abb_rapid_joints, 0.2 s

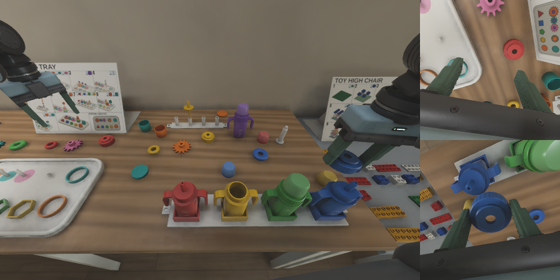R joints 144 73 -90 128 111 -105 -107, 363 -331 1048, 1 -2 -100, 26 97 -1, 57. L joints 135 36 -100 40 99 -100 -126, 649 431 1035, 0 0 -100, 77 -64 0, 78. Torso joints 383. Base. Head -7 43. Camera 205 -10 1291, 73 -9 -68, -12 -99 0
T_ROB_R: MoveAbsJ [144.3,73.3,-89.6,128.2,110.7,-105.1,-107.4], vmax, fine, tool0;
T_ROB_R: g_MoveTo 57.3;
T_ROB_L: MoveAbsJ [134.7,35.6,-100.0,39.6,99.0,-99.6,-125.7], vmax, fine, tool0;
T_ROB_L: g_MoveTo 78.1;
Set_torso [382.8];
Set_base [0.0,0.0,0.0];
Set_head [-7.0,43.1];

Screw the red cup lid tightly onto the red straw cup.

T_ROB_R: MoveAbsJ [144.3,73.5,-89.6,128.2,110.6,-105.1,-107.5], vmax, fine, tool0;
T_ROB_R: g_MoveTo 53.4;
T_ROB_L: MoveAbsJ [134.8,35.6,-100.0,40.0,99.0,-99.7,-125.5], vmax, fine, tool0;
Set_base [2.7,17.3,-4.7];
Set_head [-7.0,43.2];
